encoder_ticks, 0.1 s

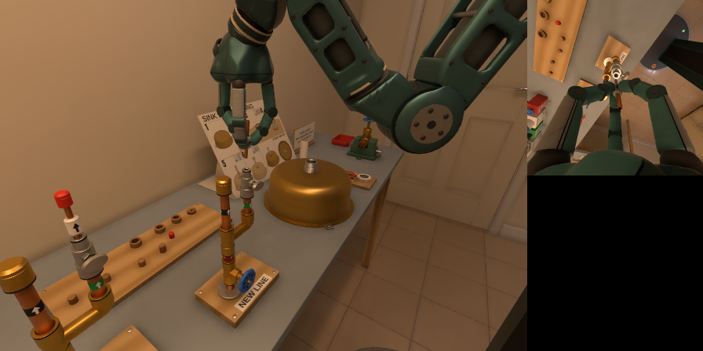R joints -32 17 123 -21 -104 -159, 429 175 324, 0 0 -100, -100 1 0, 7, tips 0 -9 151, 13 7 151, -11 6 151. Torso joints 839. Base. Camera 156 510 467, 51 -74 -44, -82 -57 1
1681,2244,3451,1808,864,238,7,0,-9,151,13,7,151,-11,6,151,839,0,0,2048

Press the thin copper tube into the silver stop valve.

1681,2247,3445,1808,861,238,4,1,6,142,-11,-5,135,13,-3,136,839,0,0,2048
